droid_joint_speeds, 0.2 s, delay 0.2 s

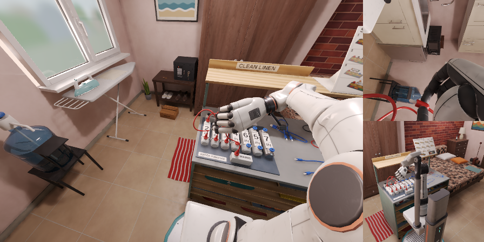R joints 17 -4 112 2 138 124, 434 120 1159, 37 71 -60, -86 51 8, 0, tips 24 51 154, 26 79 156, 9 64 89, -14 60 80, -31 59 72. Torso joints 470. Base. Head 14 43. Camera 21 176 1541, 71 17 -69, 23 -97 0

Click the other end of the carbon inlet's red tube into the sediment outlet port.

[0.23, 0.37, -0.33, 0.36, -0.37, 0.34, 1.00, 0.000, 0.000, 0.000, 0.000, 0.000, 0.000, 0.000, 0.000, 0.000, 0.000, 0.000, 0.000, 0.000, 0.000, 0.000, 0.000, 0.000, 0.000, 0.00, 0.00, 0.00]
